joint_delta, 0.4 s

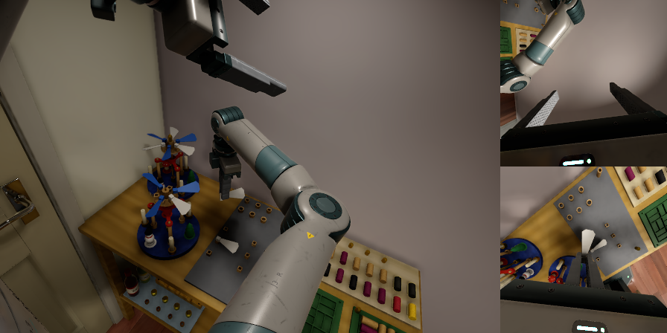R joints 85 0 -84 74 -98 95 106, 633 105 1008, 2 -1 -100, -53 -85 0, 12. L joints 135 18 -76 117 77 -94 46, 518 -38 1504, 87 -20 -44, 46 64 61, 128. Torso joints 766. Base. Camera 163 -259 1610, 66 40 -63, 60 -79 12

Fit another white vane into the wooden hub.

R545450515508531520283488 B500500500
